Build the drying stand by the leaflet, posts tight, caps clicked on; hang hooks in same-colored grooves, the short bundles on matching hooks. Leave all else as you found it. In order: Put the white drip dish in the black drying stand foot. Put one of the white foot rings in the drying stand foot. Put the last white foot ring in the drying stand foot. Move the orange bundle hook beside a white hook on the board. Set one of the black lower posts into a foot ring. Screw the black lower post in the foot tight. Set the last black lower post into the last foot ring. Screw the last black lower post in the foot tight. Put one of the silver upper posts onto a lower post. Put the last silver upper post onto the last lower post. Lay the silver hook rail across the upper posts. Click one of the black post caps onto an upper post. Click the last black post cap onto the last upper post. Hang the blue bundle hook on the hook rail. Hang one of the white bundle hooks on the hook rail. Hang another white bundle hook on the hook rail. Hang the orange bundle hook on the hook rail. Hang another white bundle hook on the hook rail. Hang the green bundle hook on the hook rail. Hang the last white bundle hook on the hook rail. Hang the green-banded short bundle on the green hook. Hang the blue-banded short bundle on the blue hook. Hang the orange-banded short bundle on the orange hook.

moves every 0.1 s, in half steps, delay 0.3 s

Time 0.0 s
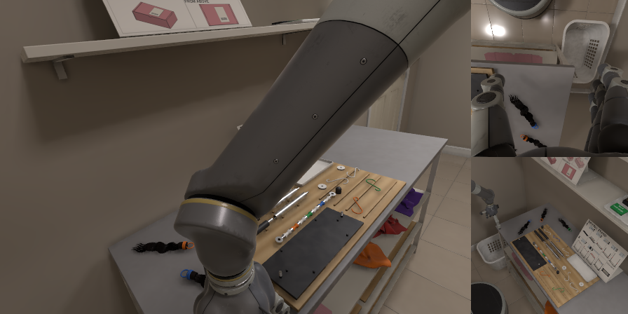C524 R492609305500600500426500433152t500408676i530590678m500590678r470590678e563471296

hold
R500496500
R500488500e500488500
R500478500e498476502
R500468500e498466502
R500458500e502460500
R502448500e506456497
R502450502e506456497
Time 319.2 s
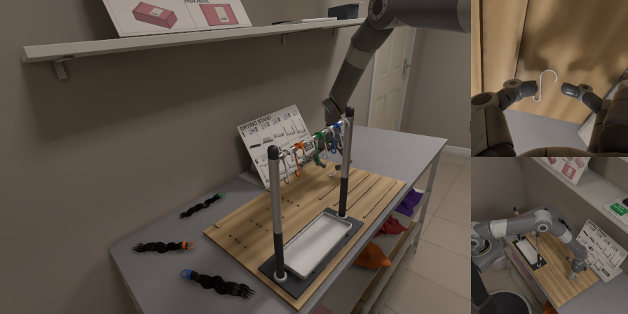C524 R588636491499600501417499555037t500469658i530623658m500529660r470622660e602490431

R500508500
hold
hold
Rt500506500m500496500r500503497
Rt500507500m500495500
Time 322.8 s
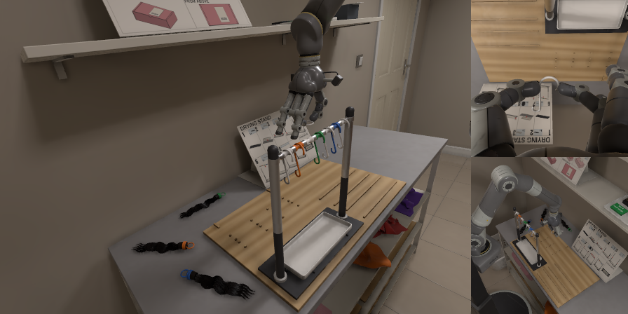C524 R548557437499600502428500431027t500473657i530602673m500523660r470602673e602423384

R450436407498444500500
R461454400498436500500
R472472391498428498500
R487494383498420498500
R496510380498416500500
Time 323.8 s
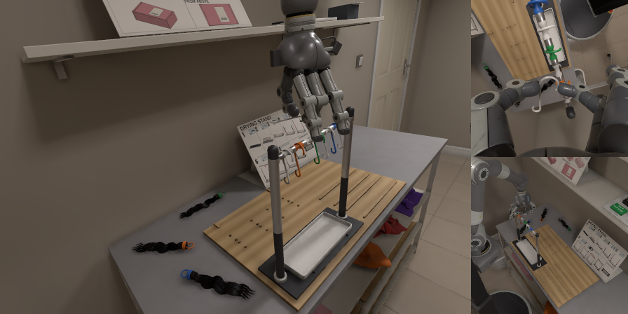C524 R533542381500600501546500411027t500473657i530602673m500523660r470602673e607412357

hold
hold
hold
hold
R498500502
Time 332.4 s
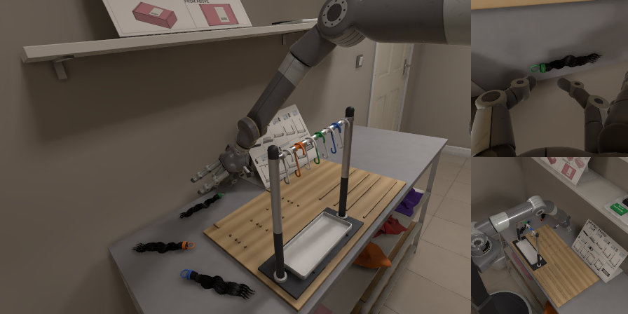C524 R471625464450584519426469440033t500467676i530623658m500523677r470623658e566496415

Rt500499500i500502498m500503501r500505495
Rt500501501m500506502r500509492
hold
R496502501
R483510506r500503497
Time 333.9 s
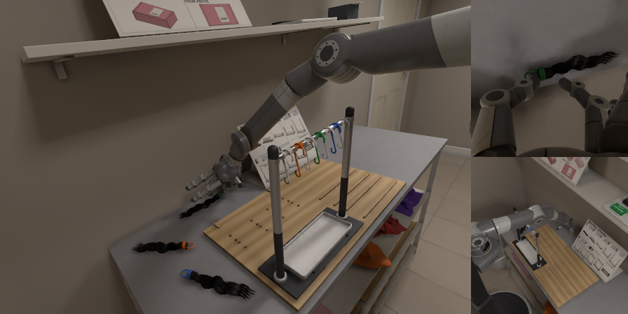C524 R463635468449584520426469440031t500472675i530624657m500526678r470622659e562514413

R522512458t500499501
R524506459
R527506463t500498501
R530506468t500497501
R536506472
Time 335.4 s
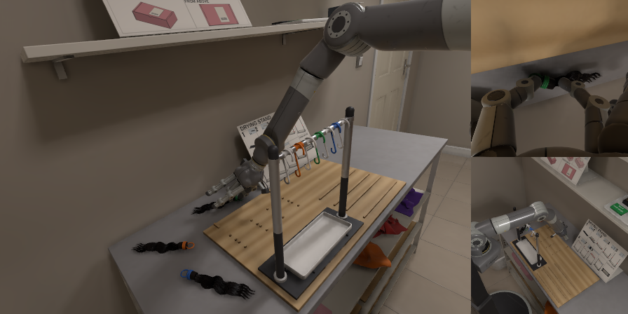C524 R486636460449584520426469440032t500471676i530624657m500526678r470622659e572499420

R517460494t500501499
R525460491t500504499
R523464493t500504499
R519472494
R509486495
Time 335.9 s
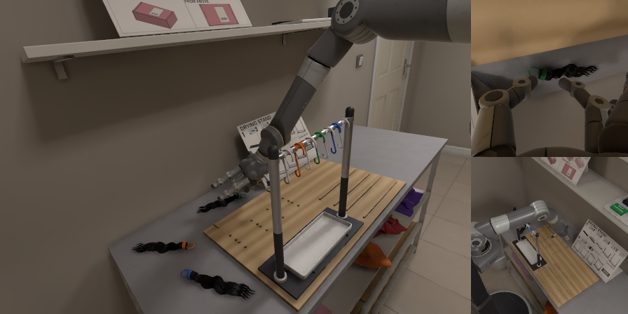C524 R492627460449584520426469440034t500469677i530624657m500526678r470622659e577489422

R502496498
hold
hold
hold
hold
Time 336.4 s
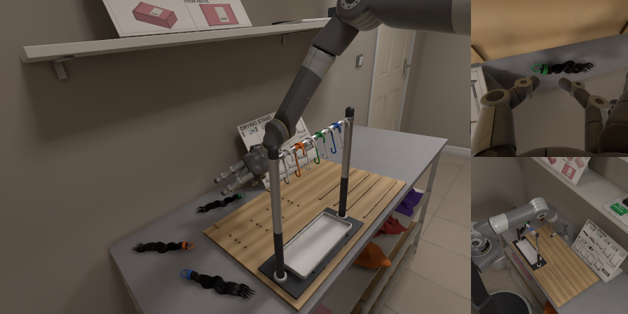C524 R493624459449584520426469440033t500470676i530624657m500526678r470622659e579485422

hold
R500500498
hold
hold
hold
R498500502490514501500t500497500m500504500
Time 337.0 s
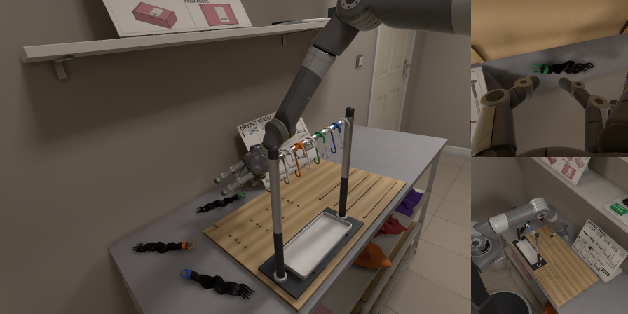C524 R493624459449584519426469440033t500470676i530624657m500526678r470622659e579485422

R495500505478532501500
R491502507468548500500
R487502508462562499500
R485500508458572498500
R485500510456578498500
R485500510458580498500
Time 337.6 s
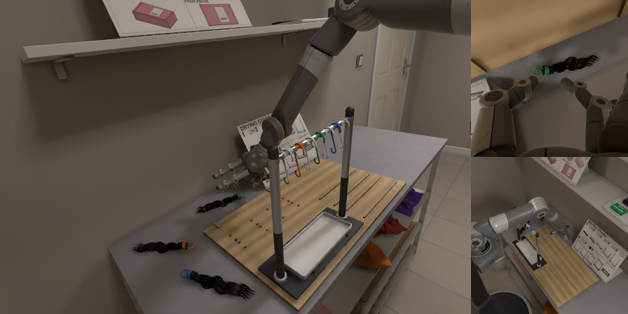C524 R492625460455588516411459478039t500468676i530624657m500530678r470622659e574485419

R485500510460580497500e432514451
R485500510462582495500e432522449
R483500510467580494500e441532454
R487502508473572492500
R489502507479560493500
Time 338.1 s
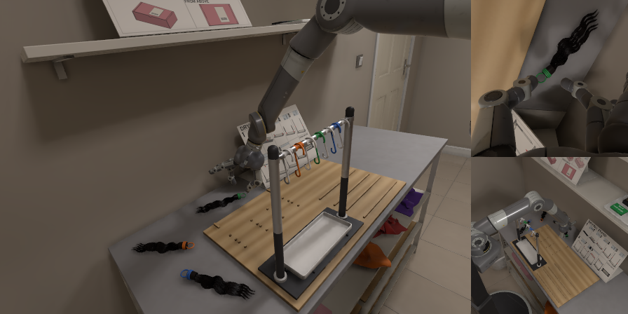C524 R488625463466594510423467555040t500468676i530624657m500530678r470622659e558488408

R491500505485544494500
R496500503490528497500
R497500504496514499500
hold
R502500500
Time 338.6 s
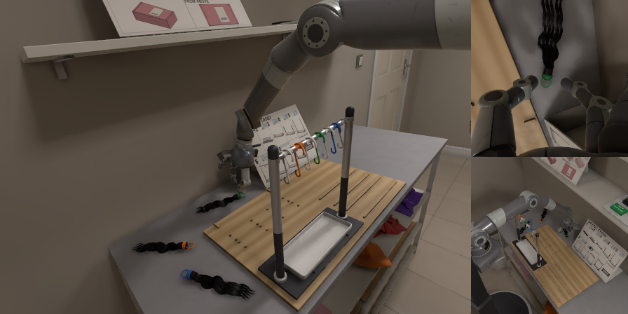C524 R485626464477597505468488594040t500468676i530624657m500530678r470622659e549497400

hold
R500500500500502500500t500498500m500502500
R500504502494514497500
R499508504488528496500
R499514504486536498500
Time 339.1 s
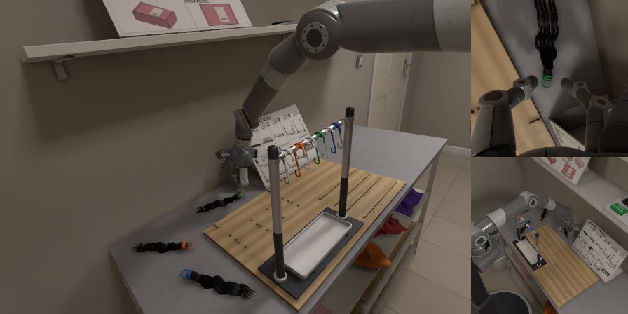C524 R485626464477597505471488595040t500467676i530624657m500531678r470622659e549497400

R499516504488536498500
R500526502492524499500
R496536499496512499500
R496542499
R496538501
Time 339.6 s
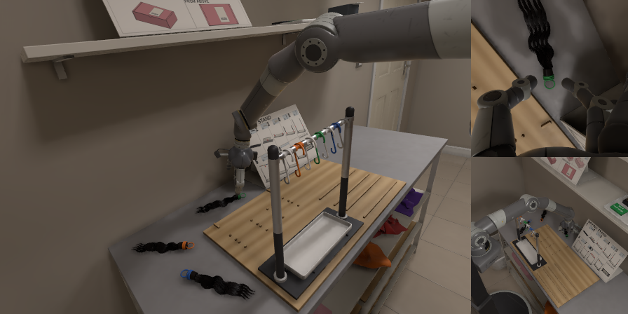C524 R485629465480598501497499600043t500466676i530624657m500532678r470622659e549506400

R498528502
R500516500
R500506500
hold
hold
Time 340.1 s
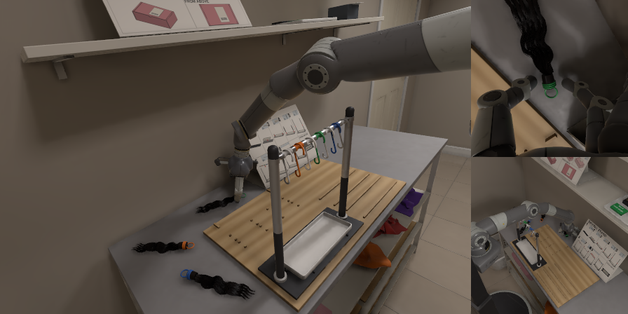C524 R484639465480598500500500600043t500466676i530624657m500532678r470622659e550516401

Rt500509500m500491500r500503498
Rt500513500m500488500
Rt500513500m500488500
Rt500513500m500487500
Rt500504499i500499501m500495499r500500501
Rt500505497i500495505m500492496r500495505
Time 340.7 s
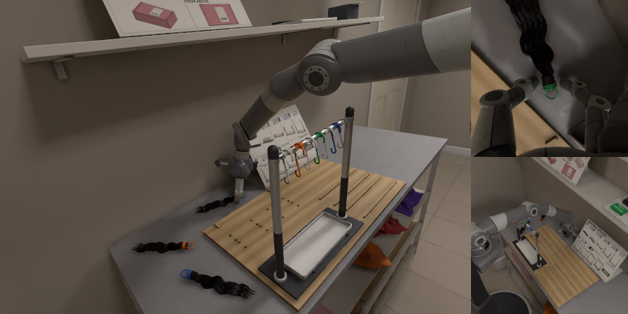C524 R484639465480598500500500600027t500473676i530624657m500524678r470624658e550516401

Rt500507496i500493506m500488494r500493506
Ri500493506r500491508
Rt500508497i500492506r500491507
Rt500506498i500492506m500493498r500493505
Rt500504499i500492506m500496499r500496502
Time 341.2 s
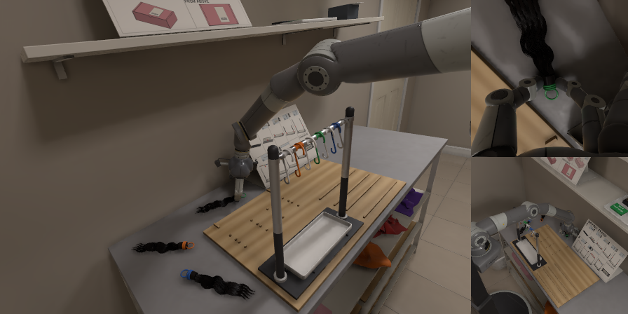C524 R484639465480598500500500600018t500478676i530618662m500519677r470617664e550516401

Ri500493505r500499500
Ri500497502r500499500
R502490500i500500499r500497502
R504470501
R502454500i500499500
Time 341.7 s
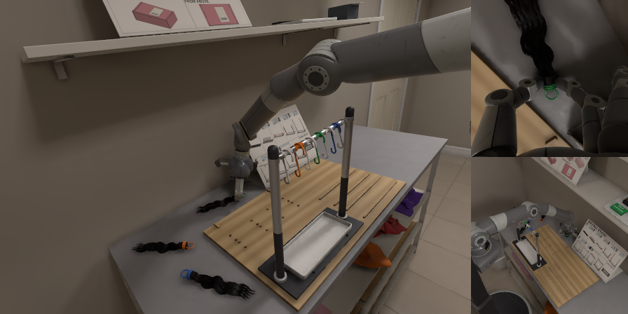C524 R484639465480598500500500600019t500478676i530608670m500520678r470610668e550516401

R504448499i500498501m500494498
R504448499
R502450498
R503454494498500498500i500499501r500499500
R501456492t500504499
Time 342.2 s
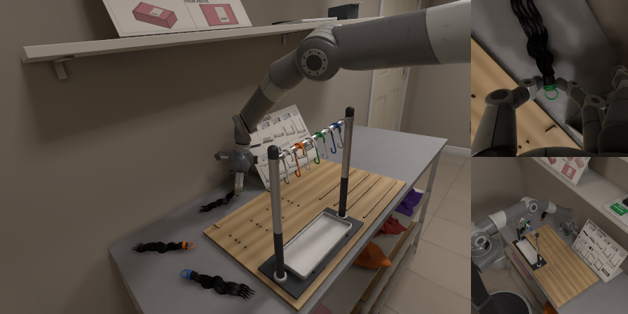C524 R486629465479598501500499600019t500478676i530608669m500520678r470607670e549503400

R497458492498502498500
R495462489499502496500
R494464485r500501499
R492466483499502496500i500501500
R491468479499502496500
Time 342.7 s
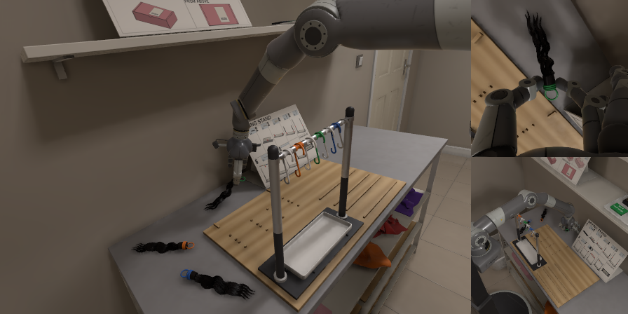C524 R485616463481598500501500600019t500477676i530607670m500520678r470606670e547493397

R486468472499502494500
R475468456497506492500i500501499r500500501
R462468436496508487500i500502499
R450474419496508483500t500505499i500500499m500493498r500498502
R442482408496510481500t500506498i500498501m500492497r500496502
